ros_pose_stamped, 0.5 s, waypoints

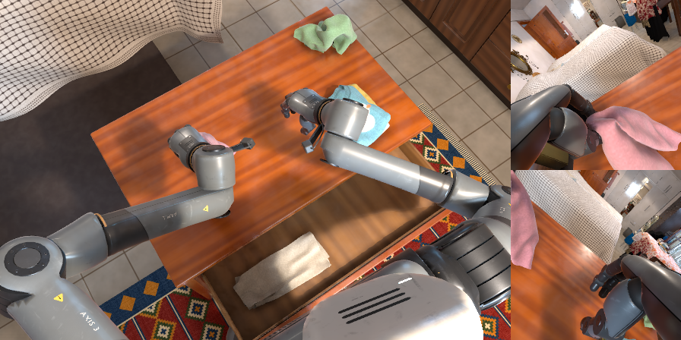R 520 -254 904, 9 0 -100, 99 8 9, 41, tips 16 18 123, 26 75 125, 6 76 125, -15 76 121. L 564 6 927, 12 2 -99, -97 -19 -12, 0, tips 18 -43 121, 25 -59 124, 6 -59 125, -13 -52 121. Base. Camera 144 73 1834, 32 -17 -93, -50 -86 -1
right_pose: {position: {x: 0.5202, y: -0.2544, z: 0.9035}, orientation: {x: 0.677, y: 0.735, z: 0.029, w: 0.036}}
right_gripper: {position: 0.0409}
right_thumb: {thumb_x: 0.0164, thumb_y: 0.0182, thumb_z: 0.1233}
right_index: {index_x: 0.0261, index_y: 0.0755, index_z: 0.1250}
right_middle: {middle_x: 0.0056, middle_y: 0.0757, middle_z: 0.1245}
right_ring: {ring_x: -0.0151, ring_y: 0.0756, ring_z: 0.1213}
left_pose: {position: {x: 0.5637, y: 0.0063, z: 0.9270}, orientation: {x: -0.771, y: 0.633, z: -0.042, w: 0.045}}
left_gripper: {position: 0.0000}
left_thumb: {thumb_x: 0.0176, thumb_y: -0.0428, thumb_z: 0.1213}
left_index: {index_x: 0.0246, index_y: -0.0591, index_z: 0.1245}
left_middle: {middle_x: 0.0056, middle_y: -0.0590, middle_z: 0.1245}
left_ring: {ring_x: -0.0130, ring_y: -0.0524, ring_z: 0.1211}
base: {forward: 0.0000, left: 0.0000, turn_left: 0.000}

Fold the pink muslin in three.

right_pose: {position: {x: 0.5199, y: -0.2541, z: 0.9034}, orientation: {x: 0.677, y: 0.734, z: 0.029, w: 0.036}}
right_gripper: {position: 0.0407}
right_thumb: {thumb_x: 0.0165, thumb_y: 0.0180, thumb_z: 0.1233}
right_index: {index_x: 0.0260, index_y: 0.0747, index_z: 0.1249}
right_middle: {middle_x: 0.0056, middle_y: 0.0749, middle_z: 0.1245}
right_ring: {ring_x: -0.0151, ring_y: 0.0757, ring_z: 0.1213}
left_pose: {position: {x: 0.5653, y: 0.0081, z: 0.9862}, orientation: {x: -0.734, y: 0.673, z: -0.065, w: 0.063}}
left_thumb: {thumb_x: 0.0214, thumb_y: -0.0674, thumb_z: 0.1091}
left_index: {index_x: 0.0226, index_y: -0.0399, index_z: 0.1163}
left_middle: {middle_x: 0.0056, middle_y: -0.0493, middle_z: 0.1204}
left_ring: {ring_x: -0.0132, ring_y: -0.0532, ring_z: 0.1211}
base: {forward: 0.0001, left: 0.0000, turn_left: 0.000}
